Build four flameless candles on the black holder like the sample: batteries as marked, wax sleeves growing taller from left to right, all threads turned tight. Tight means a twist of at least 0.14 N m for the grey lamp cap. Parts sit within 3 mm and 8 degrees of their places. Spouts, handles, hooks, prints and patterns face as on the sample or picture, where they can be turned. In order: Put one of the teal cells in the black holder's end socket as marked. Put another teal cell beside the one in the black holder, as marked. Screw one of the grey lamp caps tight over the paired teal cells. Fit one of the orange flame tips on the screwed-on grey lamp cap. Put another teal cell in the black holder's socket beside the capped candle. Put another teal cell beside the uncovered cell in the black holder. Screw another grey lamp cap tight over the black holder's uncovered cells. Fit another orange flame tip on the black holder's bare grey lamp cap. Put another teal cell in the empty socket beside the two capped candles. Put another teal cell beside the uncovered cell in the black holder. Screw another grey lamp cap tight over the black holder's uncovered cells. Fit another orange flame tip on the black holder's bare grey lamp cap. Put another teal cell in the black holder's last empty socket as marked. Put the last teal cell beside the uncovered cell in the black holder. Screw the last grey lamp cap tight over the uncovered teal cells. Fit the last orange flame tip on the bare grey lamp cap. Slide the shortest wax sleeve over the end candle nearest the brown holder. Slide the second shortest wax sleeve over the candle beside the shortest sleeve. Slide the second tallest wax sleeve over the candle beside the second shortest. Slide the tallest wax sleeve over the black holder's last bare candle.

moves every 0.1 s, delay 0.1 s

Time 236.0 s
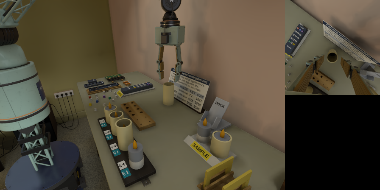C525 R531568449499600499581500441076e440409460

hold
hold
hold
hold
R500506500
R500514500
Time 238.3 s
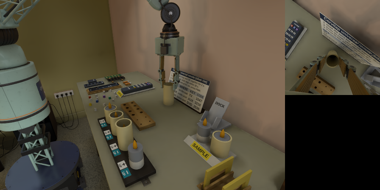C525 R531580449500600500581500441057e444416459

R492480479
R487480465
R484479455
R483480453
R482482453
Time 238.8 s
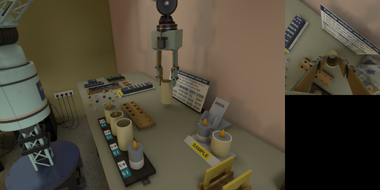C525 R525570435501600500581500441057e438408450

R482483452
R482483451
R482483452
R483483453
R483483452
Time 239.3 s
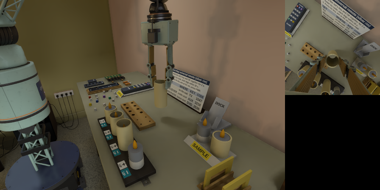C525 R515561409501600501581500441057e428400435

R483483451
R483483452
R482483452
R482483452
R483483452
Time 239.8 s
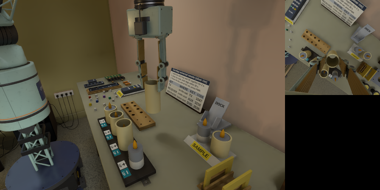C525 R504552383500600501581500441057e419396422

R483484453
R482485452
R482490451
R484503453
R485518459
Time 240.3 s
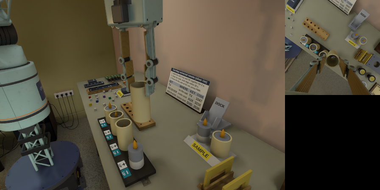C525 R494543356500600501581500441057e410394409

R490529472
R495532486
R499526496
R500517499
R500506500
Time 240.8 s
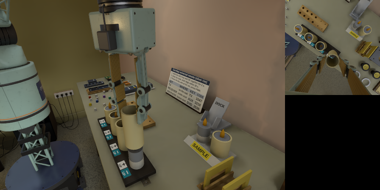C525 R489557343500600501581501441057e412402398

R500502501
hold
hold
R501503500
R501505500
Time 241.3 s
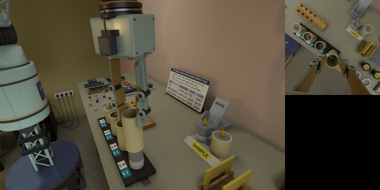C525 R489558343500600500581500441057e412403398

R500510500
R500514500
R500519500
R500524500
R500526500
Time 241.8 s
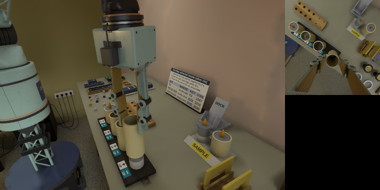C525 R489565343500600500581500441057e414406397

R500526500
R499518500
R500512500
hold
hold
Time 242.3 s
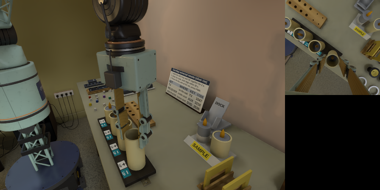C525 R489577343500600500581500441057e418413394

R500500500500500500513
hold
hold
hold
R500499500
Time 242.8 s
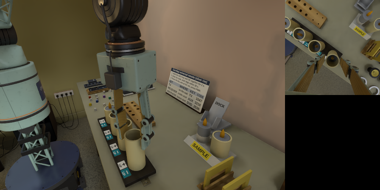C525 R489577343500600500581500441070e418413394

R500494500
R500487500
R500475500
R500467500
R500466500500500500500
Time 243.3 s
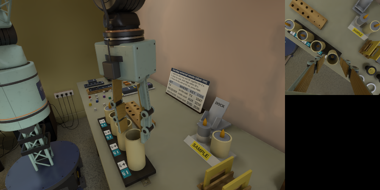C525 R489569343500600500581500441070e416409396

R500471500
R500480500
R500487500
R500495500
hold
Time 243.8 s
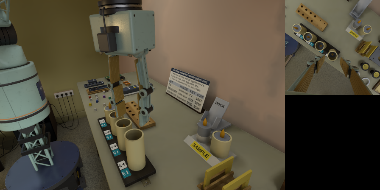C525 R489556343500600500581500441070e411402399

hold
hold
hold
hold
hold
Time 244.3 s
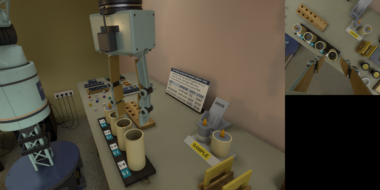C525 R489556343500600500581500441070e412402399

hold
hold
hold
hold
hold
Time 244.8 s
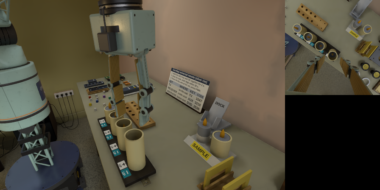C525 R489556343500600500581500441070e412402399

done
